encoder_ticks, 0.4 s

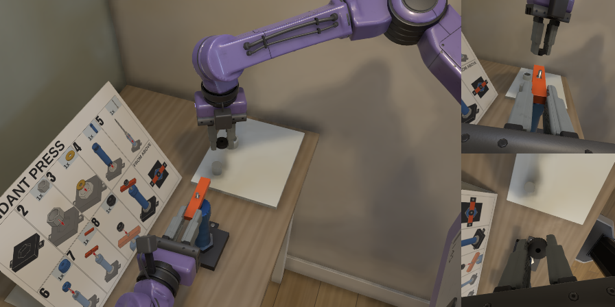R joints 116 29 57 79 -36 -92 -58, 583 -168 196, 0 0 -100, -80 -59 0, 25. L joints 103 38 45 95 65 -48 48, 546 16 182, 20 -98 -9, -98 -20 0, 19. Torso joints 769. Base. Camera 256 383 871, 32 -58 -74, -88 -48 -1
3369,2374,2702,2948,1638,1004,1383,25,3220,2481,2564,3133,2792,1506,2590,19,769,0,0,2048

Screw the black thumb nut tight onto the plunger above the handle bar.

3311,2307,2863,2946,1622,889,890,0,3218,2481,2564,3132,2793,1506,2589,0,770,0,0,2048
